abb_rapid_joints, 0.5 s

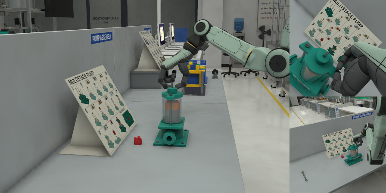R joints 34 15 99 25 -86 -40, 585 -218 183, 0 0 -100, 98 18 0, 2, tips 23 40 129, 24 70 131, 8 53 85, -13 50 75. Torso joints 828. Base. Camera 437 1217 448, 18 -96 -20, -98 -18 -1
MoveAbsJ [33.8,14.7,99.3,25.0,-86.3,-39.6], vmax, fine, tool0;
g_MoveTo 2.2;
Set_thumb [23.3,40.2,128.6];
Set_index [24.3,69.6,131.0];
Set_middle [7.7,53.4,84.7];
Set_ring [-13.5,49.9,74.5];
Set_torso [828.3];
Set_base [0.0,0.0,0.0];

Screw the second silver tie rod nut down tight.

MoveAbsJ [33.8,14.6,99.4,24.9,-86.1,-39.6], vmax, fine, tool0;
g_MoveTo 0.0;
Set_thumb [11.0,43.2,128.6];
Set_index [35.9,67.3,131.2];
Set_middle [7.7,53.4,84.0];
Set_ring [-13.5,49.9,74.6];
Set_base [-0.2,0.0,0.0];
